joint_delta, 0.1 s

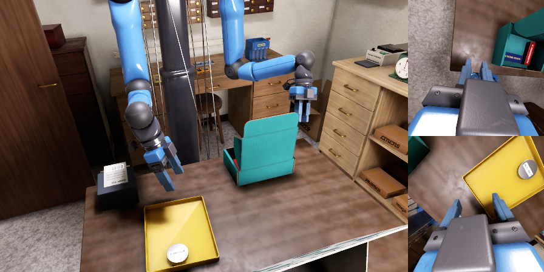R joints 7 14 94 18 -95 -60, 564 -203 976, 23 28 -93, 83 -55 4, 72. L joints 34 -4 116 24 -97 -29, 437 346 989, 41 -22 -89, -6 -98 21, 22. Torso joints 804. Base. Camera 1208 -308 1536, -80 26 -54, 34 94 -5

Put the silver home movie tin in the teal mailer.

R535538431512559538500 L500501499500500500500 B500500500
